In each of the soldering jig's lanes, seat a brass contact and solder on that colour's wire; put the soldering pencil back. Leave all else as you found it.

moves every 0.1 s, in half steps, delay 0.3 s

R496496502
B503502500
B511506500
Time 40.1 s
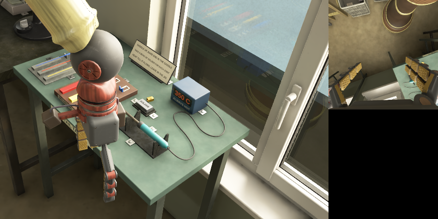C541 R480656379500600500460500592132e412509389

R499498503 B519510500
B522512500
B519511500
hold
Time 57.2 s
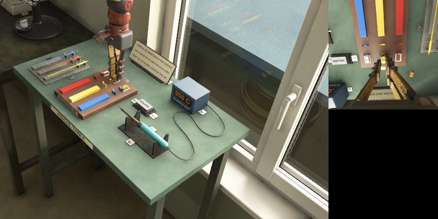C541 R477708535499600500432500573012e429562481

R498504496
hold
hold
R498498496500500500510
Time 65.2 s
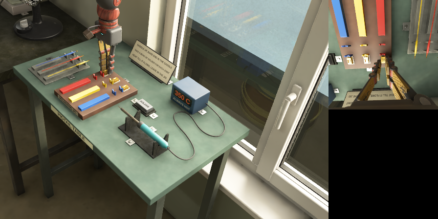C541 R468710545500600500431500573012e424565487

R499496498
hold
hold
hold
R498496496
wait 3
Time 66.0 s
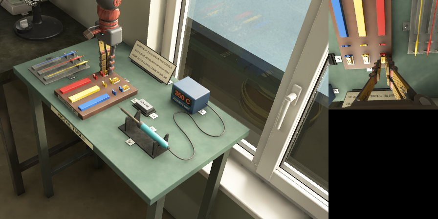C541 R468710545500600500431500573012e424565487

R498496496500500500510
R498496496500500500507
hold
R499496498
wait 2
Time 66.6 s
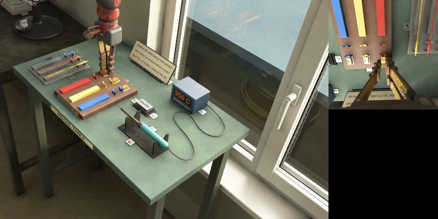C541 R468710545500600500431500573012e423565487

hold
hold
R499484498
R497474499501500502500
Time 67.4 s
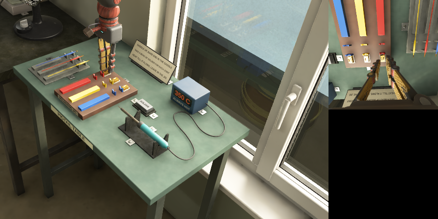C541 R468707546499600501431499573019e423563486

R447488515534500532500
R446494518537500533500
R444500517537498535500
R446504518537498533500
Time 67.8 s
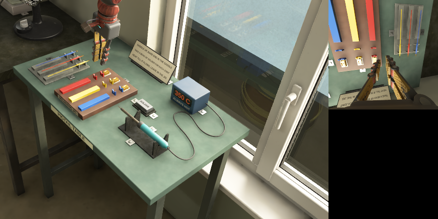C541 R461701548485597517433477571014e424557482

R454516516531500527500
R463528516523502520500
R477530512
R487526504504500504500
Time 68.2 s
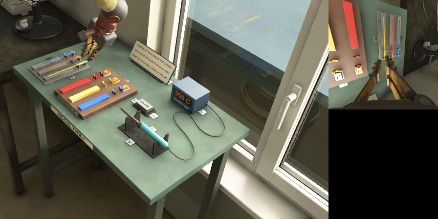C541 R449702552463585538442447561011e428560477

R495510503
hold
hold
hold
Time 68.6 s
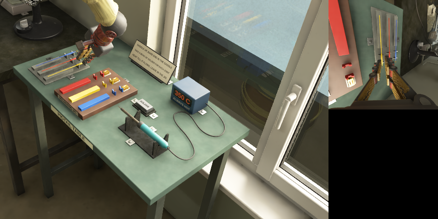C541 R445708554458579545446439558011e430568477

R497506499
R495514503
R491518504
R490516507
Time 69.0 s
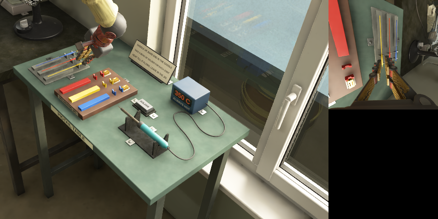C541 R445708554458579545446439558011e430569477

R489514505
R493506504
hold
R497500499
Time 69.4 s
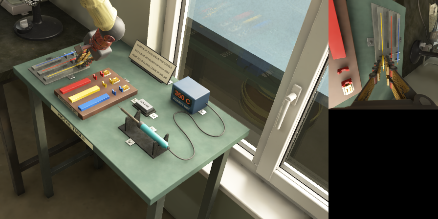C541 R444713556458579544446439558011e430573479

hold
hold
R497500499502500499489
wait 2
R497500499500500500500
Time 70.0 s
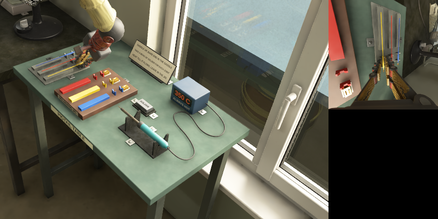C541 R443713556458579545446439557011e430574479

hold
R497500499
hold
hold
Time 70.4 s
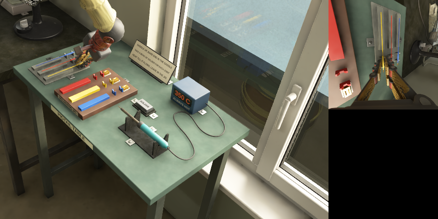C541 R443713556457578545446438557008e430574479

hold
hold
hold
hold
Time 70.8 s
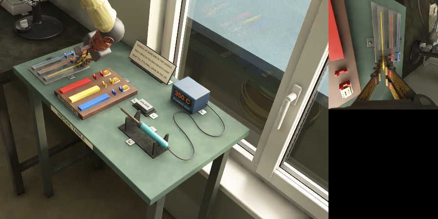C541 R443713556457579545446438557005e430574479

R497484499
R497470499
R501450497
R505444488
R524452468
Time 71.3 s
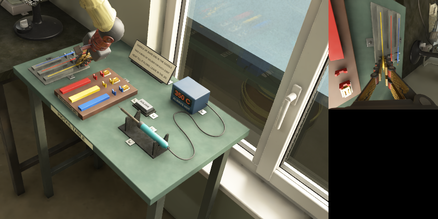C541 R443712556458579545446438557005e430573479

R545468447
R567484427
R577492417
R579496412
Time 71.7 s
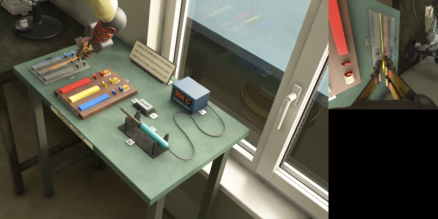C541 R446703553458579545446438557005e430565476

R576500415
R564508426
R549516442
R528520466
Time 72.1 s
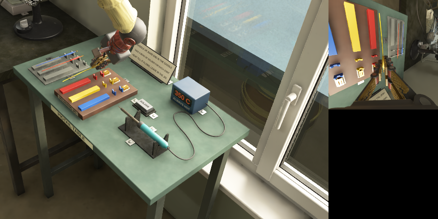C541 R463702536457578545446438557005e439565466

R511520486
R500512496
hold
hold
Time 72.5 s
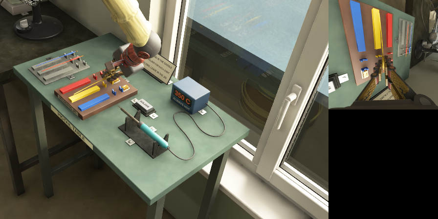C541 R472706526457578545446438557005e445569459

hold
hold
R496502497
R495508498
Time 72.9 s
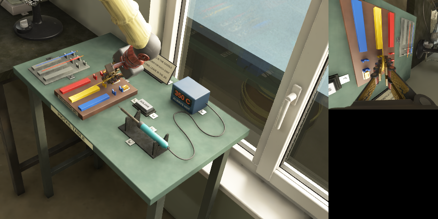C541 R472707526458579545446438557005e446570459

R495510498
R499508498
hold
R499498498
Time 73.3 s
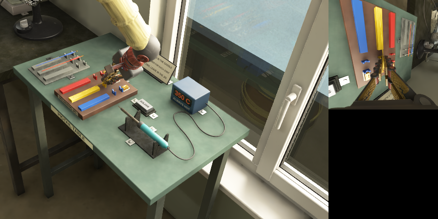C541 R471709526457579545446438557005e446571460

hold
hold
R499496498500500500510
R499496498500500500504
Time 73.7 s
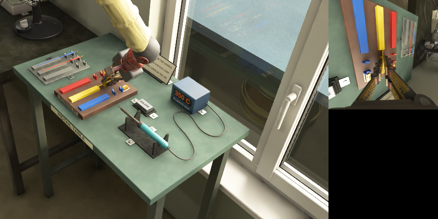C541 R472710526458579545446438557005e446572460

hold
hold
hold
hold
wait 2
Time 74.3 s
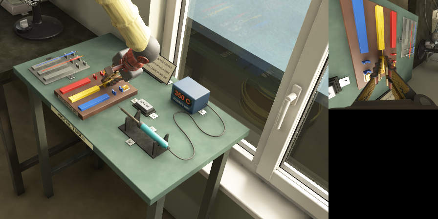C541 R472710526458579545446438557009e446572460

R501486493
R505474488
R506460490
R498456496500500500504
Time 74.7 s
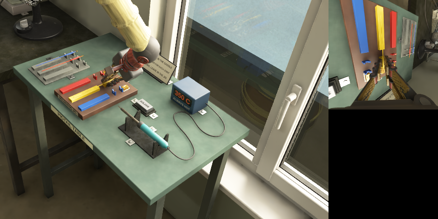C541 R472710526458579545446438557010e446572460

R478462520
R455474545
R434488566
R426494577500500500504
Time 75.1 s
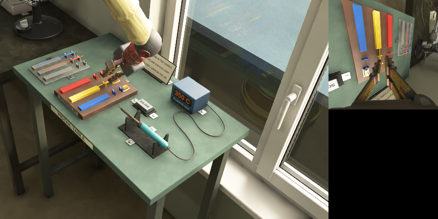C541 R472702525458579545446438557010e445567458

R424494580
R424494580503500501497
R423498578
R424504576
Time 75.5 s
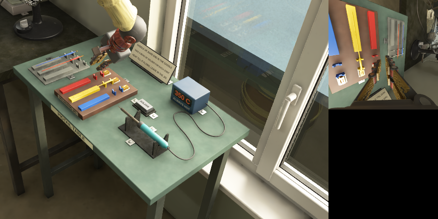C541 R459701540458579544446439558014e438563466

R435518563
R451530546
R472532525
R487524511
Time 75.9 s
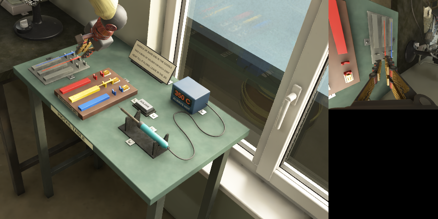C541 R443702556458579545446438557011e429564476

R498510501
hold
hold
hold
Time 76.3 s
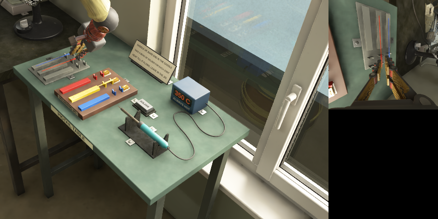C541 R438708562457579545446438557011e426570481

R496506500
R494514501
R492518502
R492516506
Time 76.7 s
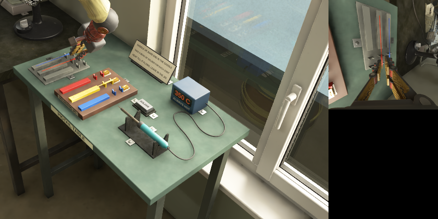C541 R438708562458578545446438557011e426570481

R491512504
R493506504
hold
hold
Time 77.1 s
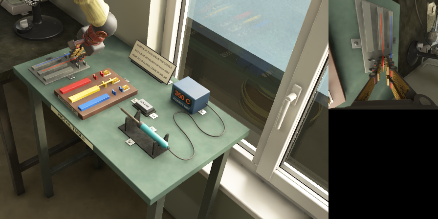C541 R437713563457579545446438557011e426574483

R496500500499500498489
hold
hold
hold
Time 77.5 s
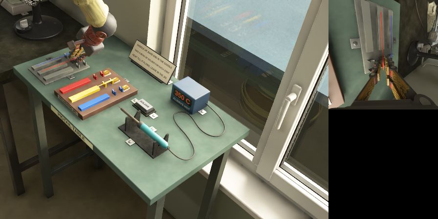C541 R437713563457578545446438557011e426575483

hold
hold
R497500499
hold
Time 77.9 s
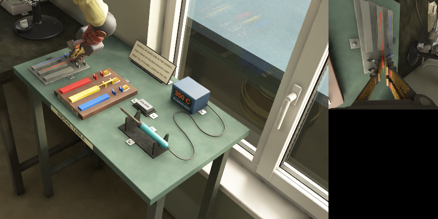C541 R437713563458579545446439557005e425574483

hold
hold
R497488499
R497472499
R497452499
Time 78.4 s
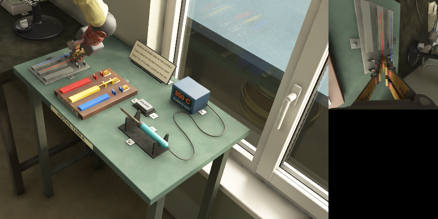C541 R436713563458579545446439557005e425574483

R503442492
R518450473
R540466454
R558482433
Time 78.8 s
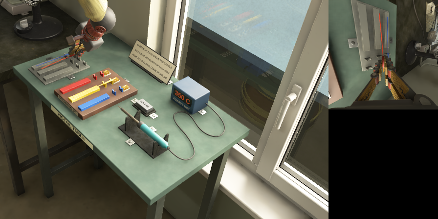C541 R436707564458579545446439557005e424570483

R571490423
R575496416
R572500420
R559508431
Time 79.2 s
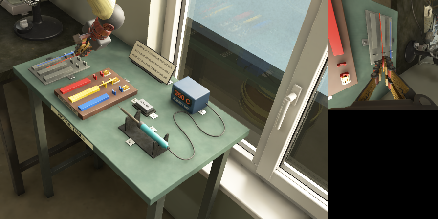C541 R446702554458579545446438557005e428564477

R545514447
R524520468
R509520487
R498512496
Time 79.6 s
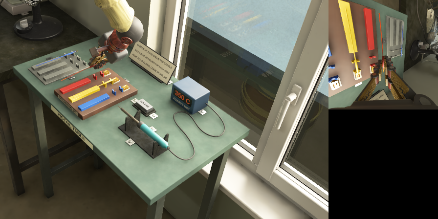C541 R460703539458579545446438557005e437565467

hold
R498496496
hold
hold
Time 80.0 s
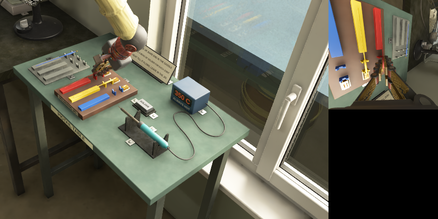C541 R462707536458579545446439557005e440569466

hold
R499502498
R499508498
R499512498
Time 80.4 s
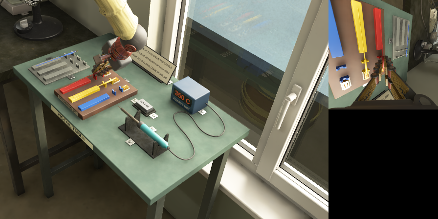C541 R462707536458579545446439557005e440568466

R499508498
hold
hold
hold
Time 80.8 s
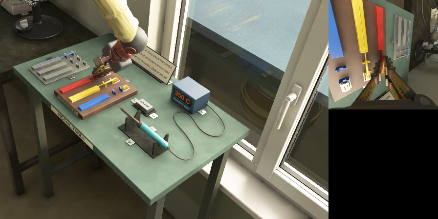C541 R462709536458579545446439557005e440570466

hold
R499498498500500500510
R499498498500500500504
hold
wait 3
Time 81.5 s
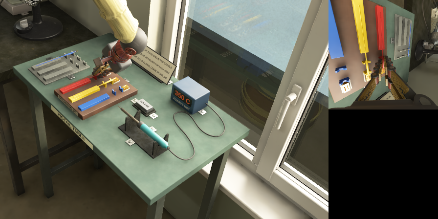C541 R462710536458579545446439557005e441571466

hold
hold
R501486493
R505476488
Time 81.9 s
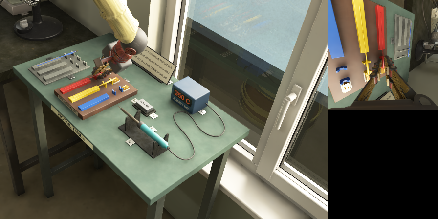C541 R462710536458579545446439557010e441571466

R506462490
R500456496500500500504
R483460515
R463474538
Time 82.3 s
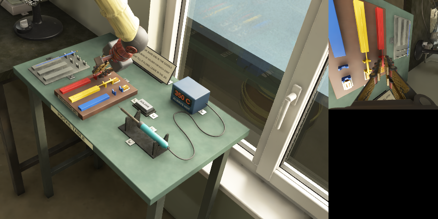C541 R463707535458579545446439557010e441569465

R441488561
R431492572501500502504
R425494577
R425496575500500500497
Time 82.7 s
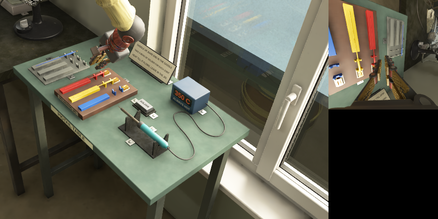C541 R458701540458579545446439558011e437564467

R425498575
R429504573
R441518561503500501500
R456530542
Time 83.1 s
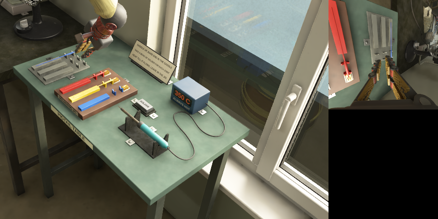C541 R443701556458579544446439558014e429563476

R475530521
R489520510
R497510499
hold
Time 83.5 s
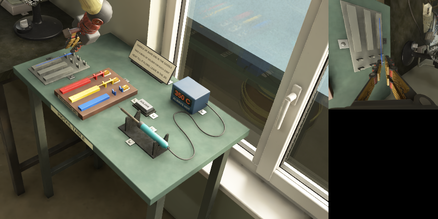C541 R432706568457579544446439557011e422568484

hold
hold
R497506499
R496514502
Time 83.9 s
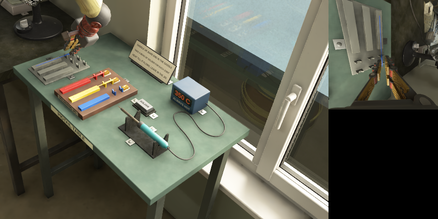C541 R431708569457579545446438557011e421571485

R493518504
R491516504
R491512504
R493506504
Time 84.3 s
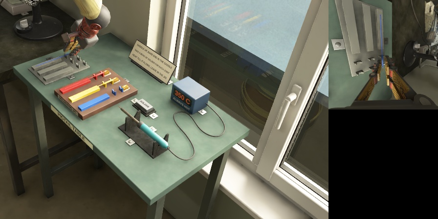C541 R431711569457579545446438557011e421573486

R496500500
hold
hold
R496500500500502500489
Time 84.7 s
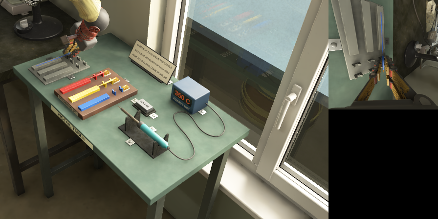C541 R430713570457579545446438557011e421575487

hold
hold
hold
hold
hold
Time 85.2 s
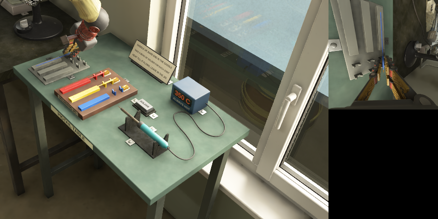C541 R430713570458579545446438558011e421575487

hold
hold
hold
hold
